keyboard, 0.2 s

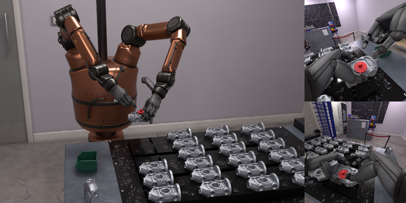R -76 567 1576, 70 70 12, 17 0 -98, 18, tips 13 18 105, 13 60 106, 5 37 62, -9 34 56. L -39 620 1576, -62 76 -20, -19 10 98, 49, tips 12 -7 105, 19 -68 105, 3 -68 105, -11 -68 102. Camera 747, 0 33 94, 100 -1 0

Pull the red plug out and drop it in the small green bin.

R> d13 f11 w5 x5 thumb 0 1 0 index 0 -2 0 L> x15
